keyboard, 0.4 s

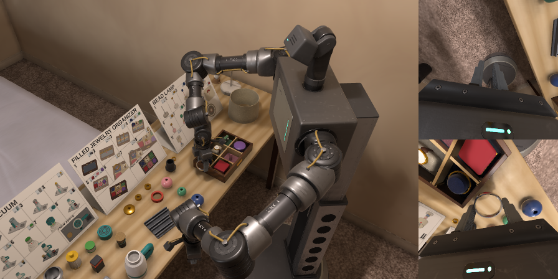R -16 1308 1143, 0 100 0, 38 0 -93, 59. L -45 1279 671, 0 100 0, -14 0 99, 20. Base. Camera 1410, 1 71 70, 100 -1 0

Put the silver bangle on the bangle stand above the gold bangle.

R> d17 f8 w72 e10 x4
